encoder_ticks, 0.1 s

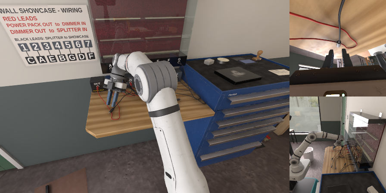R joints -18 35 72 25 95 -133, 550 259 51, -47 30 -83, -53 -85 0, 23. Torso joints 283. Base. Camera 11 140 480, 80 -9 -59, -11 -99 0
1843,2444,2871,2336,3132,536,23,283,0,0,2048

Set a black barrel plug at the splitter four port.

1832,2402,2951,2316,3032,584,21,283,0,0,2048
